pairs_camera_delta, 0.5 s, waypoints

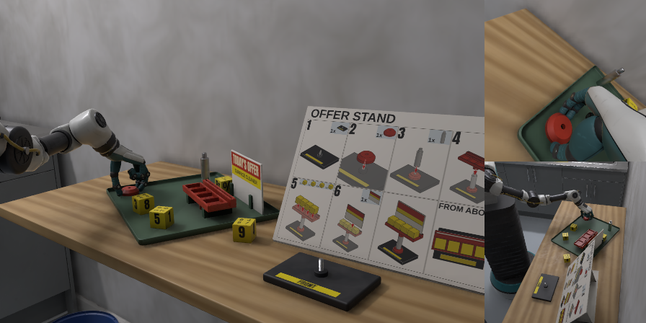R -313 75 1396, 5 97 25, 72 -21 66, 45, tips 15 14 124, 24 75 126, 6 75 125, -10 40 65, -21 39 58. Base. Camera 424, -4 -97 -25

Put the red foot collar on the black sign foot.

position x=-1 y=-19 z=-5 rotation rx=+0.3 ry=-0.6 rz=+0.2 grip=-15 thumb thumb_x=+1 thumb_y=+13 thumb_z=-1 index index_x=-1 index_y=-7 index_z=-1 middle middle_x=+0 middle_y=-7 middle_z=-1 ring ring_x=+0 ring_y=+0 ring_z=-5 little little_x=+1 little_y=+0 little_z=-4 | base forward=+0 left=+0 turn_left=+0.0
